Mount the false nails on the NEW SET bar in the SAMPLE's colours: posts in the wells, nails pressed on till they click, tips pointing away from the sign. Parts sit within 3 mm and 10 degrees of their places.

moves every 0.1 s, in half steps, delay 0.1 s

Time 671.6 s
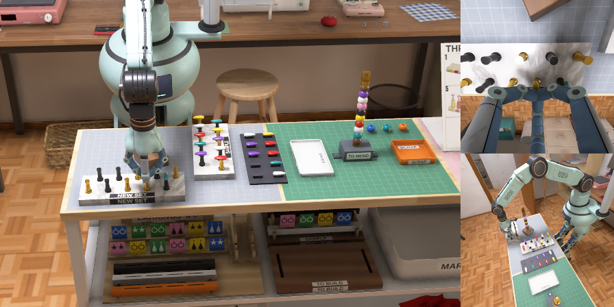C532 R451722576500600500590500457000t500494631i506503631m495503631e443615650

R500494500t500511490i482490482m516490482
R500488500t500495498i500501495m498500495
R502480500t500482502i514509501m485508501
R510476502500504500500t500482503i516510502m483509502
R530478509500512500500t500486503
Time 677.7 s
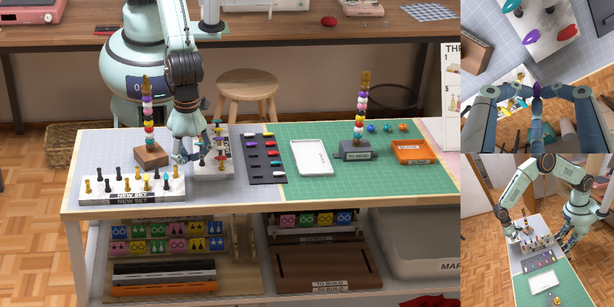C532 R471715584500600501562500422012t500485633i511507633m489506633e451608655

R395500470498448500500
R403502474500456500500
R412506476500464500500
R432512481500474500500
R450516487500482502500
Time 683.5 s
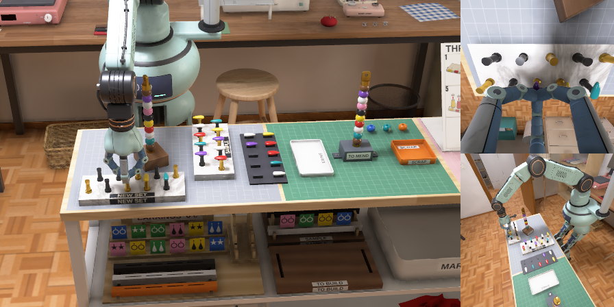C532 R439722576500600500591500458000t500494631i505503632m495503632e437615650

hold
Rt500520482
R500502500m527485470
R500496500t500512488i482490480m518489480
R500490500t500494499i500500495m500500495
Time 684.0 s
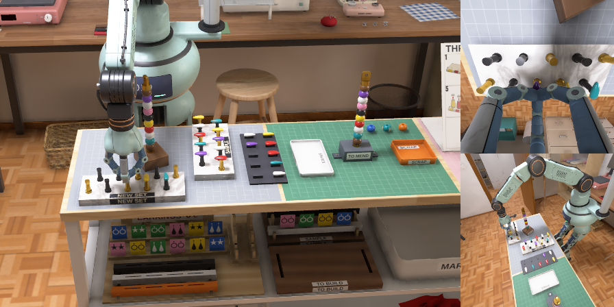C532 R439722576500600500591500458000t500494632i505503632m495503632e437614650

R502480500500502500500t500482502i515509500m485509500
R508474500500504500500t500482503i516510501m483510501
R528476503500510500500t500486502m486509503
R550482503500516500500
R572490505500524500500
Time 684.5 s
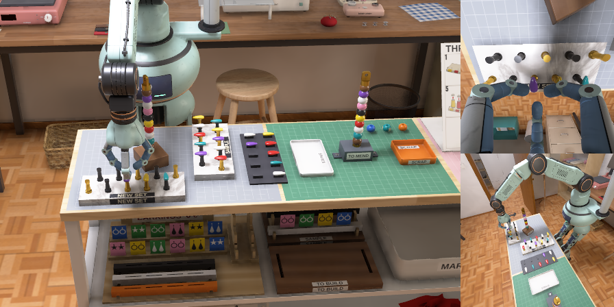C532 R443716576500600500588500453032t500475633i520512632m480512632e440611652

R588496512500530500500
R590500522500534500500
R583500532500536500500
R575500538500536500500
R569500539500536500500
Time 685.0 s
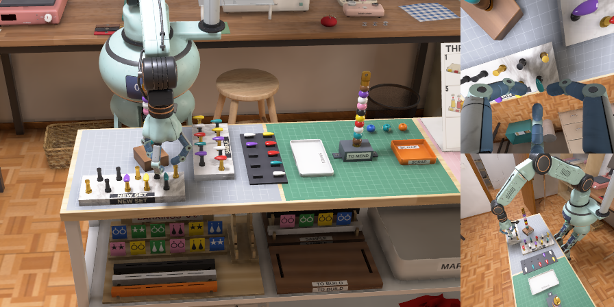C532 R466715582500600500570500429034t500474633i522512632m479513633e451608655

R565500541500536500500
R563500543500534500500
R559500543500534498500
R557500543500536498500
R557500543500536500500
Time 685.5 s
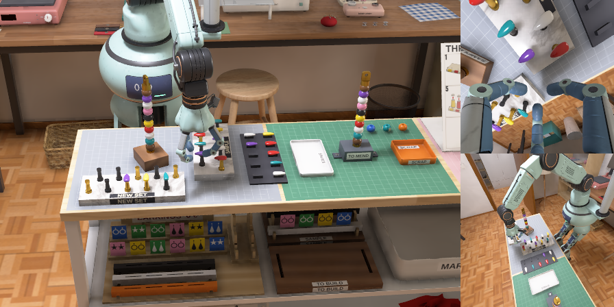C532 R484715594500600500542499409034t500474633i522512632m479513633e459602661

R559500545502536500500
R557500545500536500500
R557500549500536500500
R557500553500536500500
R555500553500536500500
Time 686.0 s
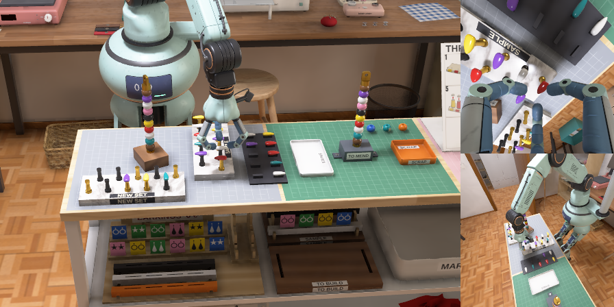C532 R500715607500600500509500400034t500474633i522512632m479513633e467598667

R553500561500536500500
R547500567500534498500
R539504571500532498500
R531510571500530500500
R521526556502526500500
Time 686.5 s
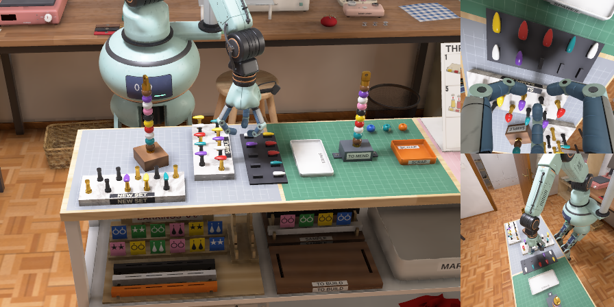C532 R513716625500600499476499403034t500474633i522512632m479513633e474593675

R515542542502522500500
R510548524500516500500
R504546512500512498500
R500534502
R498524500500502500500
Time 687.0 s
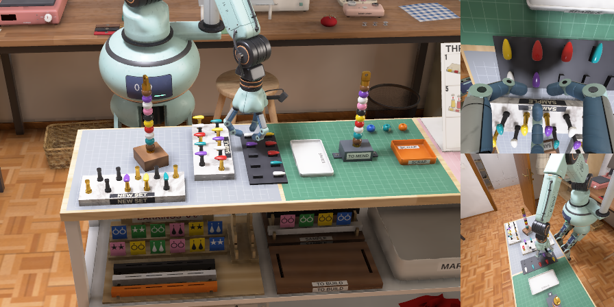C532 R516727633500600500460500408034t500474633i522512632m479513633e478598673

R500516500
R500510500
R500506500
hold
hold
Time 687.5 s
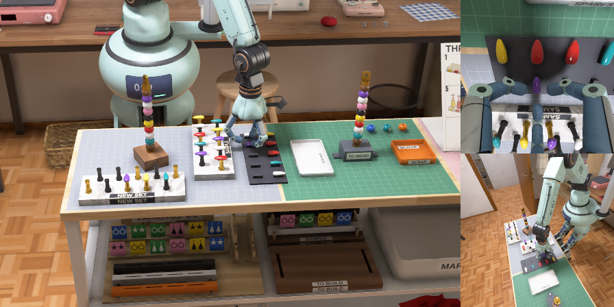C532 R515730633500600500460500408034t500474633i522512632m479513633e479600672

hold
R502508500500502500500t500507500i496498500m504497500
R502516500
R502514500500502500500i496498500m504497500
R500508500t500503500i496498500m504497500
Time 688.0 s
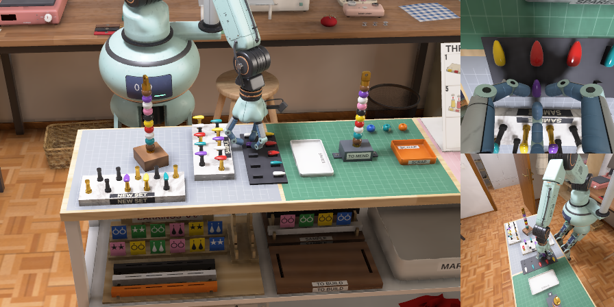C532 R516733633500600500459500409025t500481633i518511632m482510633e480601671

Rt500503500i496498500m504498500
Rt500503500i496497500m505498500
Rt500504500i496497500m505498500
Rt500504500i496497500m504497500
Rt500504500i496498500m504497500
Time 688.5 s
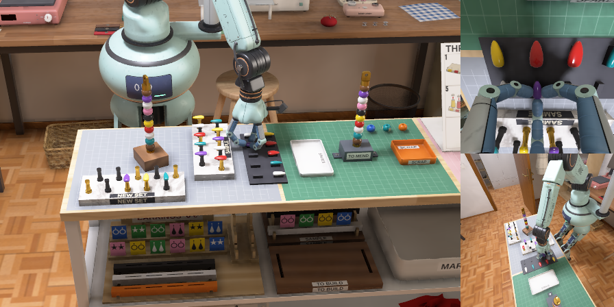C532 R516733633500600500459500409014t500485633i513507633m488507633e480601671

Rt500500499i498499499m502499499
R500496500t500502497i496498496m504498496
R500490500i495497496m505497496
R500488500t500504498
R500490500i495497497
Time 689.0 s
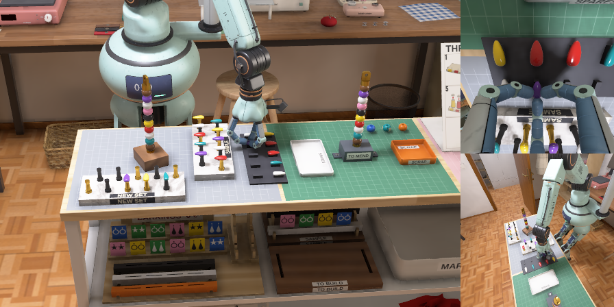C532 R516731633500600500459500409012t500485632i513507632m489506632e479600672

hold
Rt500504498
hold
hold
R500478498500498500500i494496497
R500456494500494500500
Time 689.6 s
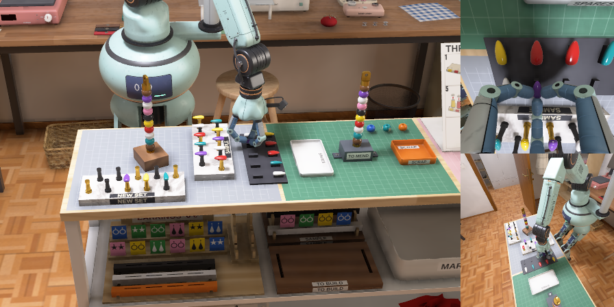C532 R516729633500600500459500409012t500485633i513507633m489506632e478599673

R494444482502486500500
R491438464502480500500i494496496
R485452442500476500500
R480470422500472502500
R472486409500468502500m505498498
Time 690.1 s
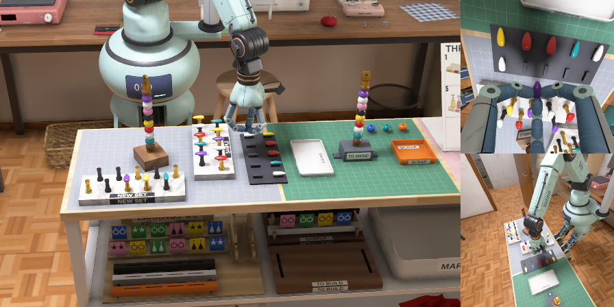C532 R512715620500600500478500402012t500485633i513507633m489506632e473596672

R464496405500466500500
R450502413500464500500
R438502425500462500500
R431500437500462500500m504498498
R429500447498464500500
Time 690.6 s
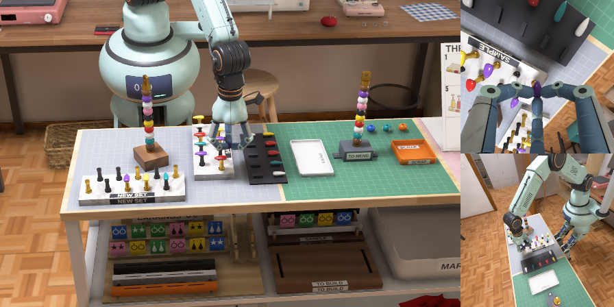C532 R498715598500600501513501401012t500485633i513507633m489506633e466604662

R425500450498464500500
R423500454500462500500
R423502458500462500500
R421500460500462500500
R421498462500464500500
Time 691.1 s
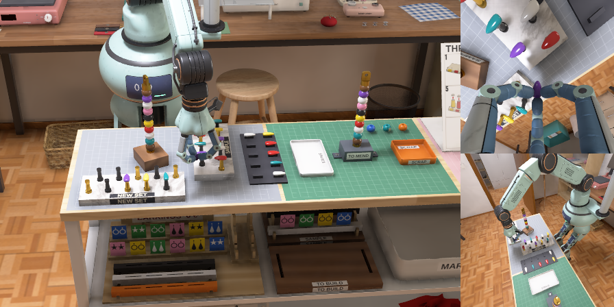C532 R477715585500600500547500412012t500485633i513507633m490506633e455607656

R417500464500464500500i495495495
R415502468498462502500
R411500472498462502500
R404498480500462500500
R400500492500464500500
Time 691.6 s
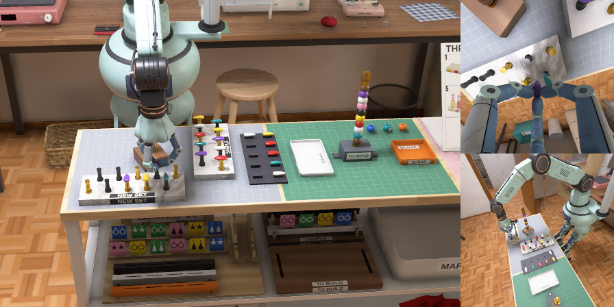C532 R452715577500600500575500434012t500485633i513507633m490506633e443610652

R402500508500464500500
R404500522500466500500
R411502530500472502500
R421506532500476502500
R439510527500482500500
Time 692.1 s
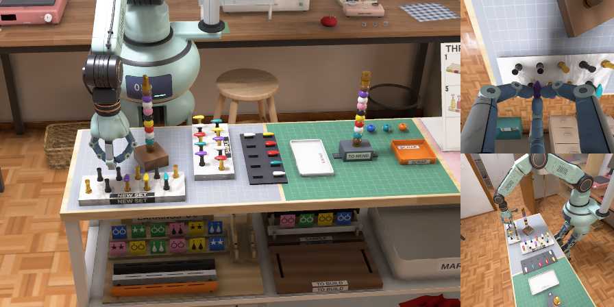C532 R427716583500600499591500458011t500485633i513507633m490506633e431605655

R458516519500488500500m502499499
R478520510500492500500
R492520504
R500516500
R500512500
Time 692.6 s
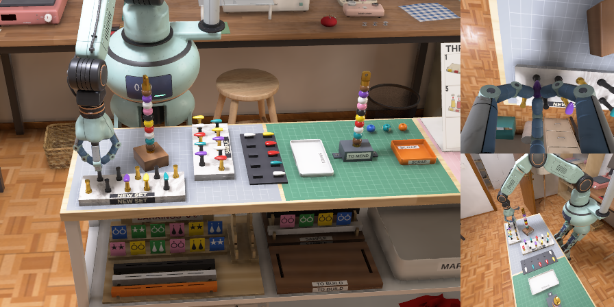C532 R420720585500600499593500464012t500485633i513507633m490506633e428606655

R500506500
hold
hold
R500504498
R500510498
R500510498
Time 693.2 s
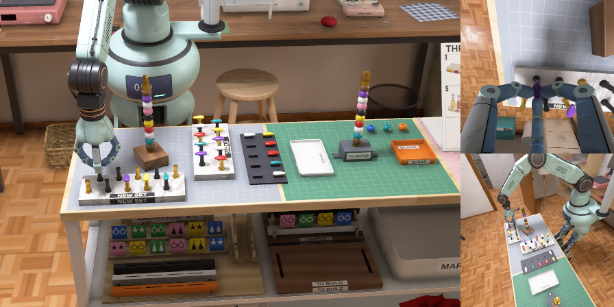C532 R420722585500600499593500464012t500485633i513507633m490506633e428607654

R500508500
hold
hold
hold
Rt500503498i496497497m501499499
R500504500t500501499i498499499m501500500
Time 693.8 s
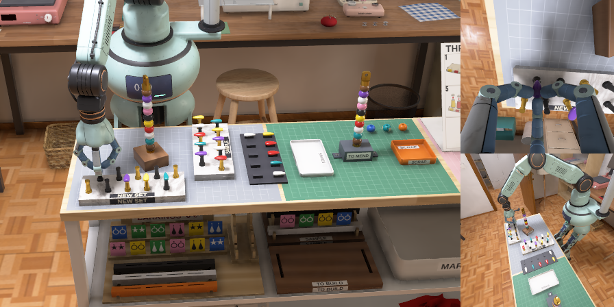C532 R420723585500600499593500464012t500485633i513507632m490506633e428608654

Rt500499500i501500500m499501500
Rt500497500i503502500m497502500
Rt500494500i505503500m495503500
Rt500494500i506504500m492504500
R500494500t500497500i502502500m495503500
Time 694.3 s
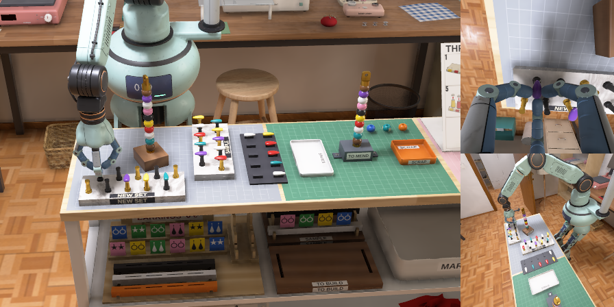C532 R420723585500600500593500464020t500481633i516509632m487508632e428608653

R500488500
R498488506t500501500
R496492510
R498496508
hold
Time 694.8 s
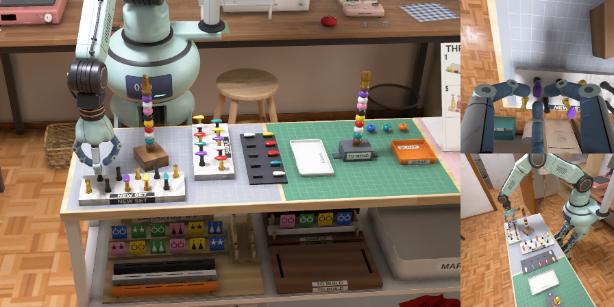C532 R420721586500600499593500464025t500480633i518510632m483510632e428605655

R500500500
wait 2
Rt500505500i496498500m504497500
R500498498500502502500
Rt500505500i496498500m504497500
R500500500502502500500t500504500i496498500m504497500
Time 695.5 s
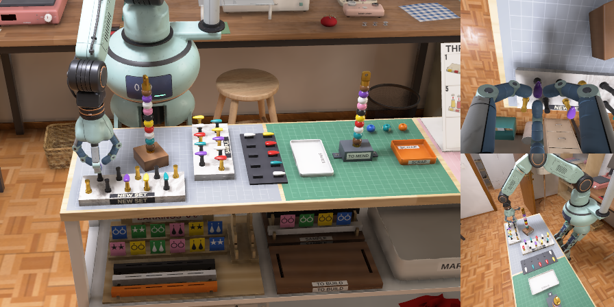C532 R420721586499600499593500463017t500484633i515508632m486508633e428605655

R500500500502504500500t500504500i496498500m504498500
R500500500500504500500t500504500i496498500m504498500
Rt500505500i496498500m505498500
R500500500500502500500t500505500i496497500m504498500
Rt500505500i496497500m504497500
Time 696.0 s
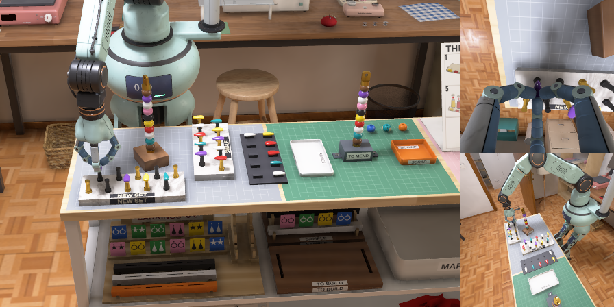C532 R420721586499600500592500461004t500490633i509506633m491505633e428606655

R500500500500502500500t500505500i496497500m504497500
R500506500t500501499i499500499m501499499
R500512500t500504497i496498497m504497497
R500516500m505497497
R500520500t500512493i486492489m515491489
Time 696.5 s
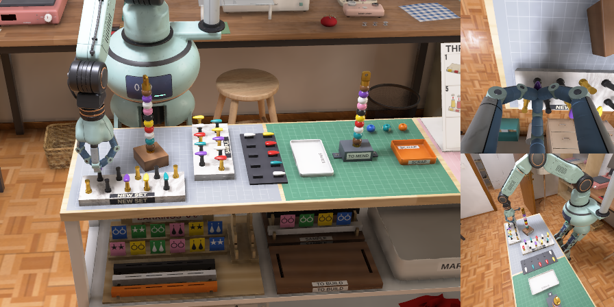C532 R420722586499600500592500460000t500493633i507504633m493504633e428606654

R500526500t500519485i477487477m523486477
R500528500t500523481i473484470m526484470
R500528500502502500500t500521482
R502526500502504500500i474485472m525484472
R502514502
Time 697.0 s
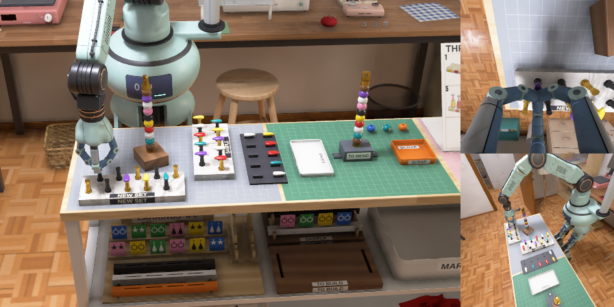C532 R420722586499600499591500459000t500495631i506504631m495504631e428607654

R500502502
R500500502
hold
R500502500
hold
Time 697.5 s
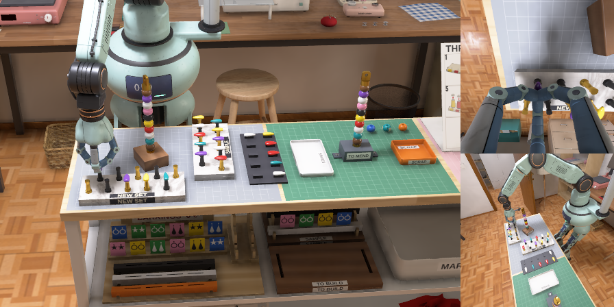C532 R420722586499600500591501458000t500495632i506504632m495504632e428607654

Rt500520482i475485471m525485471
R500496500t500512488i483489481m517489481
R502488500t500495497i500500495m499499495
R504480498500502500500t500482501i514508501m486508501
R510474496500504500500t500482502i515509502m484509502
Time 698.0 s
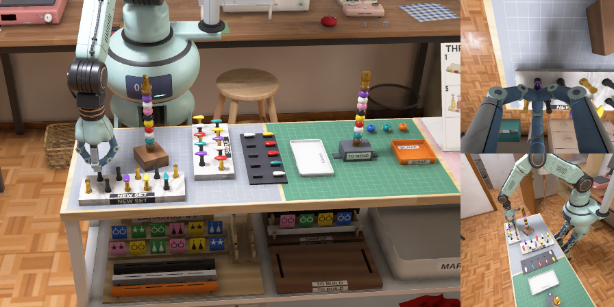C532 R420720586499600500591501458000t500492630i507503630m494503629e428605655

R530478487500508500500
R557484475500514500500
R579492466500522500500
R595496458500528500500
R599500458500530500500
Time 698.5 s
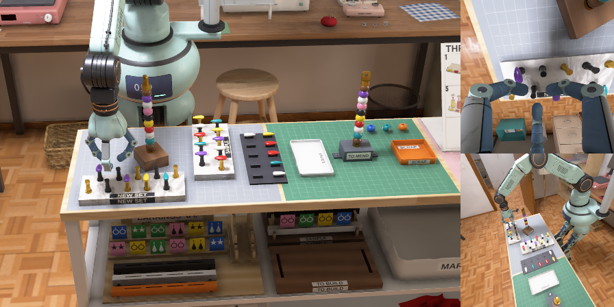C532 R434716580499600500584501446032t500476633i521512633m479512633e436608653

R603500464500534500500
R602500482498536500500
R602500502498536500500
R595500528500536500500
R585500548500536498500
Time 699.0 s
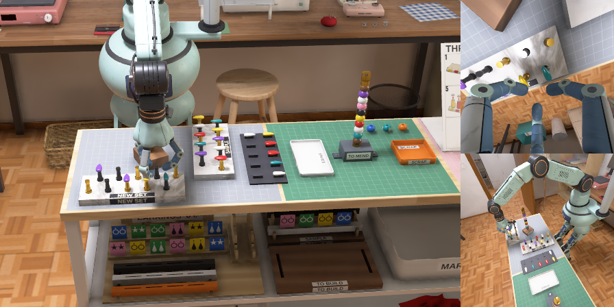C532 R463715576499600501562501421033t500475633i521512633m479512633e450613652

R577500562498538498500
R569500571500538500500
R560500577500538500500
R554500579500538500500
R552498583500538500500
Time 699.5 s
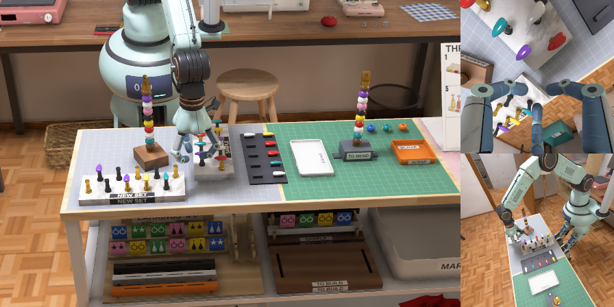C532 R482716594500600500530500405033t500475633i521512633m479512633e459601661

R552498583500536498500
R554500585502536498500
R556500587502538500500
R556500587500538500500
R558500589500536500500
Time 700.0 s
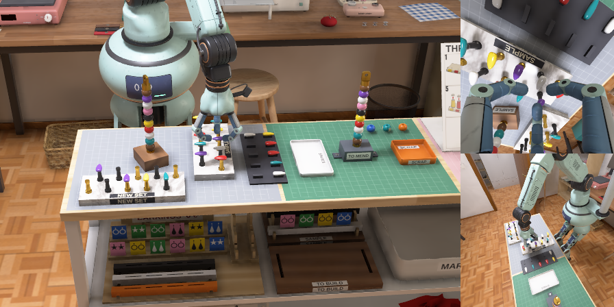C532 R497715618500600500494500400033t500475633i521512633m479512633e466591672

R558504591502534500500
R556510589502532500500
R548522575500526498500
R539536561500522498500
R525546539502516500500
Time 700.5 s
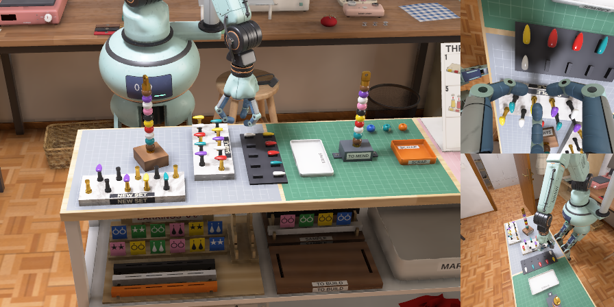C532 R512719641500600500466500406033t500475633i521512633m479512633e475589680

R512548518502512500500
R504540506
R500528502
R500516500
R500510500
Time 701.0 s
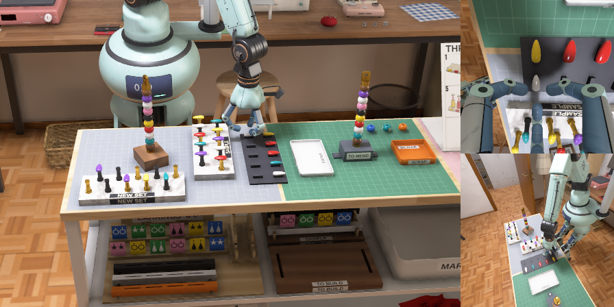C532 R514730645500600501459501409033t500475633i521512633m479512633e479595677

hold
R500502500
hold
hold
R502508500498502500500t500506500i496497500m504498500
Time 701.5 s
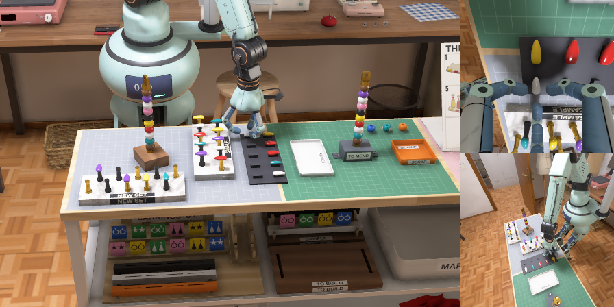C532 R514731645500600501459501409033t500475633i521512633m479512633e479595677

R502516502
R502514502t500505500i495497500m504498500
R500508500t500504500i495498500m504497500
Rt500503500i495498500m504497500
Rt500503500i495498500m504497500
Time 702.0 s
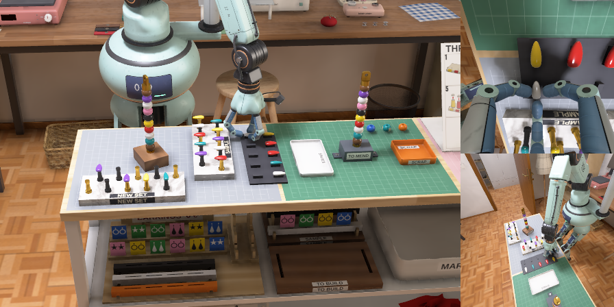C532 R515733646500600500458500409018t500483633i514508633m484509633e480597676

Rt500504500i495497500m505498500
Rt500504500i495497500m505498500
Rt500499500i500499500m505498500
R500500500t500501498i497498497m502499498
R500496500t500503497i495497495m504497496
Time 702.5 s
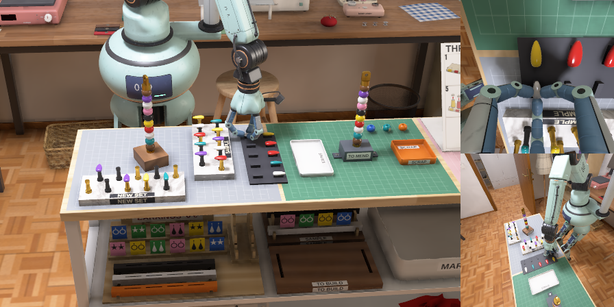C532 R515733646500600500458500409012t500484633i512507633m489506633e480597676

R500490500m503498496
R500488500t500505498i495497497m503498498
R500490500
Ri496496498
hold
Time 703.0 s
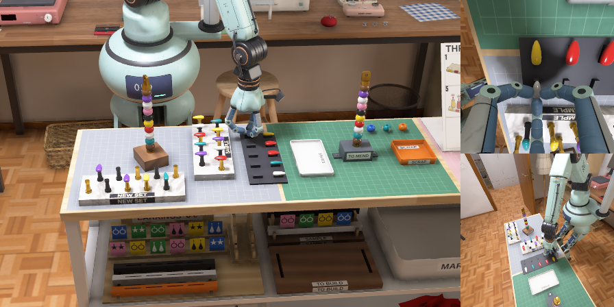C532 R515731646500600500458500409011t500486633i511507633m489506632e480595677

hold
R500480500500498500500
R498458496500494500500
R490444484500488500500t500503497m503499498
R479442470500482500500
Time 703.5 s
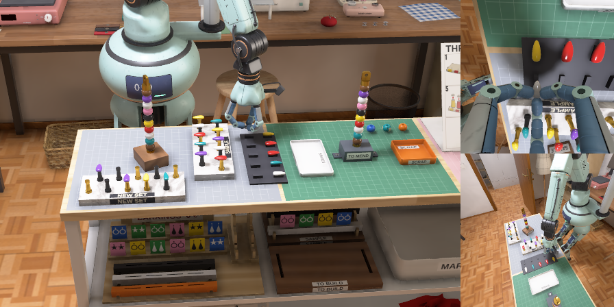C532 R514723644500600500463500407011t500485633i511507633m489506632e476591679

R465452449500476500500
R453466431500472500500m502499499
R448482421500470500500
R444494417500466502500t500504498i496495497m502498499
R444500417500464502500
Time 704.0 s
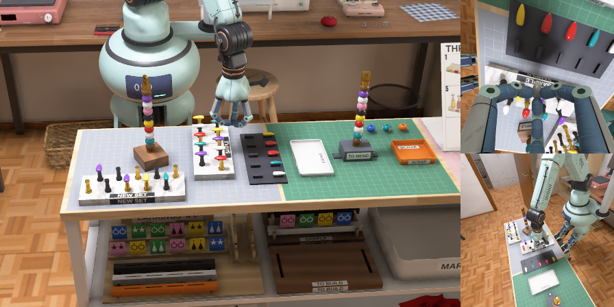C532 R501715625500600500490500401011t500485632i511507633m489506632e467589675

R446502419500464500500i496495496
R448502421500464500500
R450500425500464500500
R449500427498464500500
R450500425498462500500
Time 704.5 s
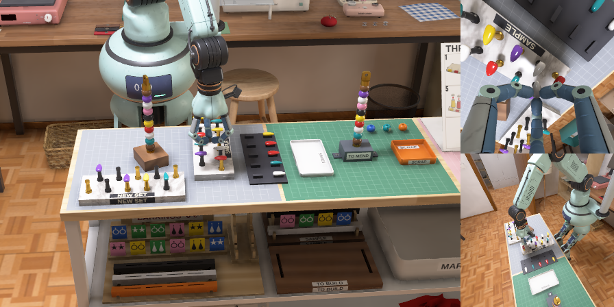C532 R486715604501600500524500403011t500485633i511507633m489505632e460597665

R449500427500464500500
R447502429500464500500
R445502433498464500500
R441500433498464502500
R433500437500464502500
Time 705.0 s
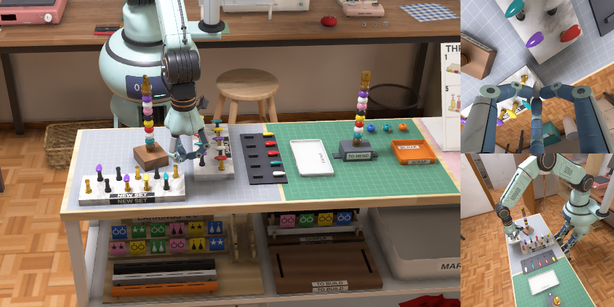C532 R471715584500600500556500417011t500485633i511506633m489505632e453607655

R427502442500464500500
R417500452498464500500
R409500466498464500500
R404500482500466500500
R404502496500470500500
